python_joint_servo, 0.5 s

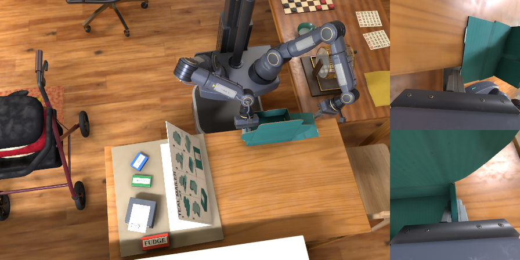R joints 11 34 54 111 -82 61 81, 498 -61 876, 57 0 -82, 0 -100 0, 9. L joints 32 18 8 94 7 72 -26, 415 320 846, 0 -50 -87, 0 -87 50, 0. Torso joints 359. Base. Camera 1148 -443 2575, -39 7 -92, 14 99 2
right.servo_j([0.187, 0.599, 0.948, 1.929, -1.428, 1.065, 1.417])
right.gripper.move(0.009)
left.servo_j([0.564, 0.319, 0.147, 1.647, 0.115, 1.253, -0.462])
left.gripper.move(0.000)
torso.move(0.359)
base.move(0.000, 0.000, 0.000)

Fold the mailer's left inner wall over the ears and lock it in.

right.servo_j([0.186, 0.609, 0.939, 1.932, -1.440, 1.060, 1.426])
right.gripper.move(0.007)
left.servo_j([0.405, 0.162, 0.229, 1.585, 0.159, 1.352, -0.227])
